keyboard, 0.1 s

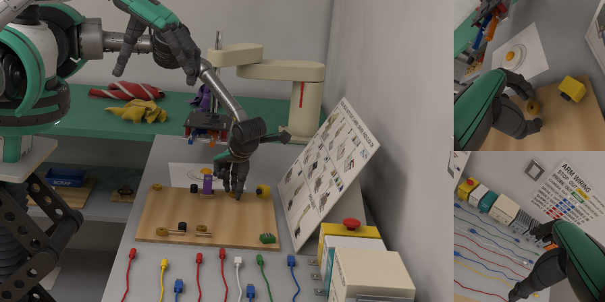R -94 257 1175, 0 100 0, 100 0 -7, 96, tips 15 -12 123, 21 106 124, 4 106 125, -13 107 122, -28 104 102. L 73 687 1807, 0 100 0, 31 0 -95, 39, tips 15 -20 124, 24 -74 125, 6 -74 125, -10 -40 66, -21 -40 59. Base. Camera 713, 2 31 95, 100 -8 0

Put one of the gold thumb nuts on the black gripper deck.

L> x1 thumb 0 -2 0 index 0 2 0 middle 0 2 0
